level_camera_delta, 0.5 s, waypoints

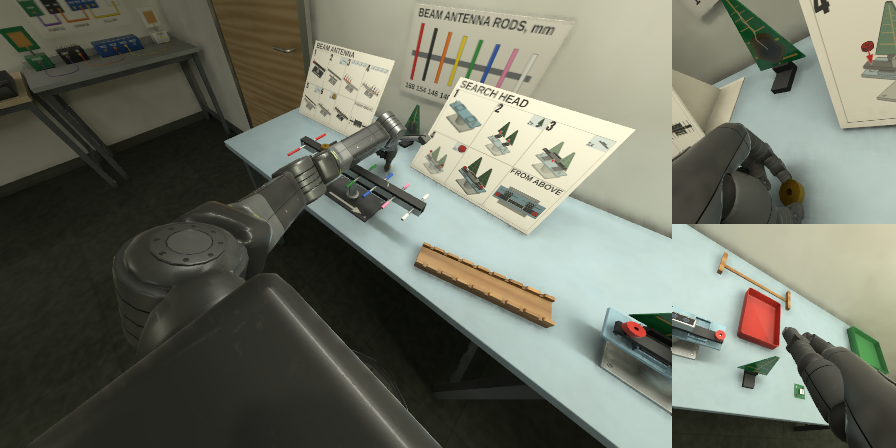R 544 219 -208, -1 99 -10, 93 5 38, 30, tips 56 104 75, 27 143 97, 4 153 102, -18 144 97, -40 123 85. L 176 523 681, -1 100 0, -25 0 -97, 11, tips 15 -28 125, 16 -63 125, 6 -43 73, -10 -40 65, -21 -39 58. Base. Head 45 50. Camera 541, -2 79 62, 100 3 0

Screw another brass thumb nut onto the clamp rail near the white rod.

R500500500500500500499t500500500i500499500m500500500r500500500l500500500 L500450500500501500489t502485496i501513496m500500495r500500495l501499496 B500500500
